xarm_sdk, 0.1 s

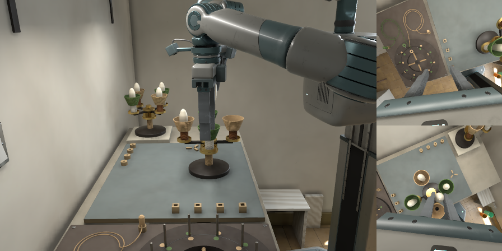R 492 -68 318, 19 -18 -96, -70 -71 0, 27. L 594 300 295, 0 0 -100, -37 -93 0, 70. Base. Camera 760 1056 564, -15 -94 -31, -99 16 -3
right.set_servo_cartesian([492.0, -68.1, 318.2, -179.9, -15.3, -44.7])
right.set_gripper_position(179)
left.set_servo_cartesian([593.8, 299.9, 294.6, -179.8, 0.1, -21.4])
left.set_gripper_position(462)
base.move(0.0, 0.0, 0.0)

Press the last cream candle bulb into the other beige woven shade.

right.set_servo_cartesian([442.5, -24.0, 306.7, -180.1, -14.8, -44.7])
right.set_gripper_position(0)
left.set_servo_cartesian([593.6, 300.3, 294.4, -179.8, 0.1, -21.4])
